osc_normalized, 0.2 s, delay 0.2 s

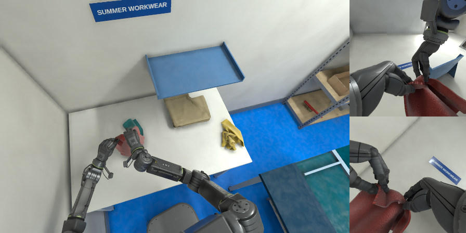R 632 38 316, 67 1 -74, 74 2 67, 3, tips 8 34 105, 18 48 107, 3 51 108, -11 40 102, -23 42 92. L 622 102 308, 54 -79 -28, -16 23 -96, 0, tips 13 -31 106, 19 -44 106, 2 -41 106, -10 -39 102, -23 -40 91. Base. Camera 219 26 1214, 39 -26 -88, -46 -89 6

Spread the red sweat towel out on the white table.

[0.000, 0.000, 0.000, 0.000, 0.000, 0.000, -0.37, 0.000, -0.183, 0.003, -0.001, 0.132, -0.001, 0.003, 0.101, -0.004, 0.002, 0.112, -0.011, 0.010, 0.106, -0.013, 0.000, 0.000, 0.000, 0.000, 0.000, 0.000, 1.00, 0.000, 0.000, 0.000, 0.000, 0.000, 0.000, 0.000, 0.000, 0.000, 0.000, 0.000, 0.000, 0.000, 0.000, 0.000, 0.000, 0.000, 0.000]
